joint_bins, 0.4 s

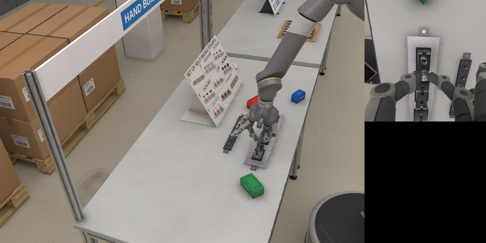R joints 19 47 6 106 -24 28 32, 581 -142 958, 5 -5 -100, 78 -62 7, 9, tips 0 -18 176, 30 110 169, 0 14 178, -30 105 171. Torso joints 943. Base. Camera 1156 1015 2028, -17 -78 -60, -96 27 -7

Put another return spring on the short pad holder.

129 135 129 125 129 126 127 0 128 128 128 128 128 128 128 128 128 128 128 128 128 128 128 128
